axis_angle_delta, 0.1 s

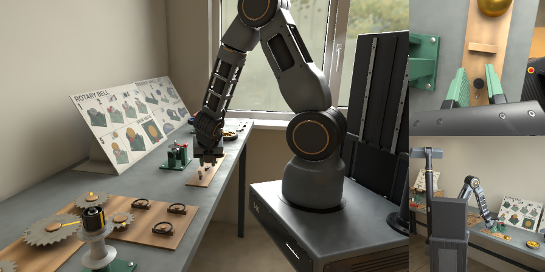R 234 -334 854, -11 -54 -83, -97 23 -2, 27. Base. Camera 463 529 1206, -24 -93 -28, -97 25 -2

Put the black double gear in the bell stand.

position: 0.0 0.0 -0.5
base: 0.0 0.0 0.0
